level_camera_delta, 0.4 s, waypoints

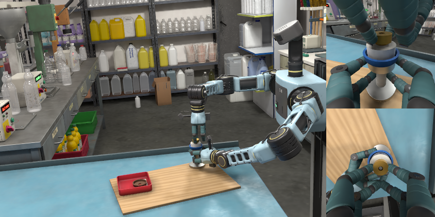R 113 629 1670, 0 100 0, 15 0 99, 22, tips 19 -19 130, 19 20 131, -19 5 126, -19 -4 126. L 96 697 1669, -52 18 83, 85 1 53, 44, tips 19 31 130, 19 -29 131, -19 -15 131, -19 18 130. Base. Camera 771, -2 27 96, 100 8 0

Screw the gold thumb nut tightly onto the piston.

R494500488499588501485t500533481i500451462m500468473r500532473 L500500500501499500486t500464485i500553463m500547461r500452462 B500500500
